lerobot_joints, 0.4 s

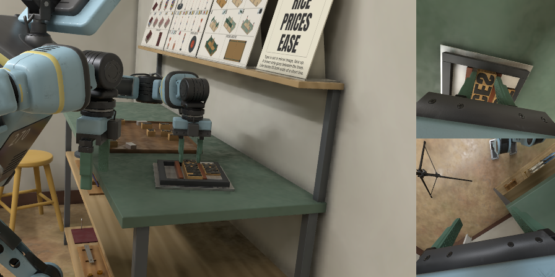R joints 141 71 -91 131 -75 98 -119, 380 -305 118, 0 0 -100, 0 100 0, 110. L joints 116 36 -78 99 85 -99 -17, 535 171 39, 1 0 -100, 98 19 1, 41. Torso joints 319. Base. Camera 625 -1198 410, -3 98 -22, 100 5 8
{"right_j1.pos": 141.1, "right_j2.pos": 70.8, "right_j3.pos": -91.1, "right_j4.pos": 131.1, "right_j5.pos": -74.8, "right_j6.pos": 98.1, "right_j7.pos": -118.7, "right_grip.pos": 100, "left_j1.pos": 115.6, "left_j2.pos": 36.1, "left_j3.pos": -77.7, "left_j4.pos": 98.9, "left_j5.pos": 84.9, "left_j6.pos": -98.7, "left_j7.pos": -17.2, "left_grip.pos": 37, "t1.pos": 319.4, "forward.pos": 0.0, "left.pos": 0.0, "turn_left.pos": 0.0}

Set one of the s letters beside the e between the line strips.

{"right_j1.pos": 141.1, "right_j2.pos": 70.8, "right_j3.pos": -91.1, "right_j4.pos": 131.1, "right_j5.pos": -74.8, "right_j6.pos": 98.1, "right_j7.pos": -118.7, "right_grip.pos": 100, "left_j1.pos": 115.5, "left_j2.pos": 36.2, "left_j3.pos": -77.8, "left_j4.pos": 99.1, "left_j5.pos": 84.8, "left_j6.pos": -98.6, "left_j7.pos": -17.2, "left_grip.pos": 51, "t1.pos": 319.3, "forward.pos": 0.1, "left.pos": 0.0, "turn_left.pos": 0.0}
